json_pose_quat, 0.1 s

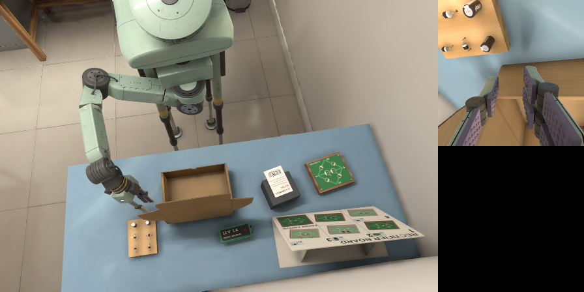R 595 -264 124, 32 31 -90, -91 37 -20, 28. Base. Camera 921 -40 1265, -39 8 -92, 25 97 -2
{"arm": {"position": [0.595, -0.264, 0.124], "rotation": [0.226, -0.561, 0.796, 0.033], "gripper": 0.028}, "base": [0.000, 0.000, 0.000]}

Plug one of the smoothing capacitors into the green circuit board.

{"arm": {"position": [0.616, -0.281, 0.108], "rotation": [0.240, -0.425, 0.870, 0.064]}}
